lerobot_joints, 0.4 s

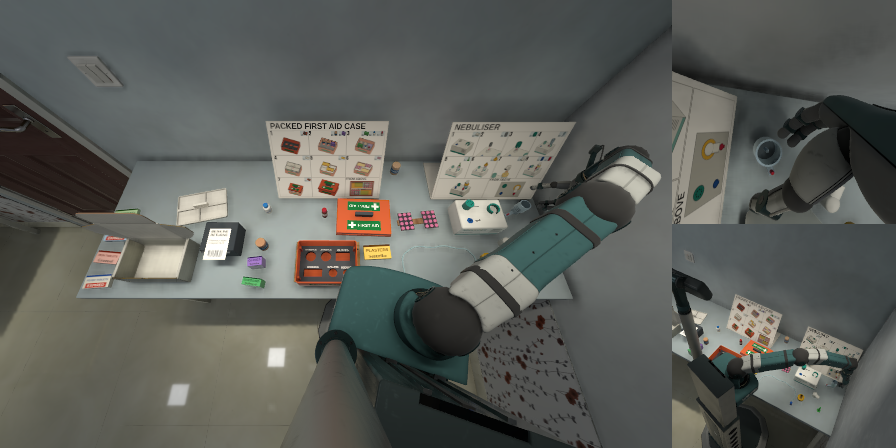R joints 38 71 42 68 69, 613 -392 119, 18 57 -80, -25 -76 -60, 70, tips 15 4 124, 24 89 126, 6 89 126. Torso joints 694. Base. Camera -3 190 822, 38 12 -92, 29 -96 0
{"j1.pos": 38.4, "j2.pos": 70.7, "j3.pos": 41.7, "j4.pos": 67.7, "j5.pos": 69.4, "grip.pos": 73, "thumb_x.pos": 15.1, "thumb_y.pos": 4.3, "thumb_z.pos": 124.4, "index_x.pos": 23.8, "index_y.pos": 89.3, "index_z.pos": 125.8, "middle_x.pos": 6.0, "middle_y.pos": 88.9, "middle_z.pos": 125.6, "t1.pos": 694.4, "forward.pos": 0.0, "left.pos": 0.0, "turn_left.pos": 0.0}

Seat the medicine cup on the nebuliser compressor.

{"j1.pos": 38.5, "j2.pos": 73.5, "j3.pos": 41.8, "j4.pos": 64.7, "j5.pos": 69.5, "grip.pos": 73, "thumb_x.pos": 15.4, "thumb_y.pos": 4.7, "thumb_z.pos": 124.8, "index_x.pos": 23.8, "index_y.pos": 89.1, "index_z.pos": 125.8, "middle_x.pos": 5.9, "middle_y.pos": 89.1, "middle_z.pos": 125.6, "t1.pos": 694.3, "forward.pos": 0.0, "left.pos": 0.0, "turn_left.pos": 0.0}
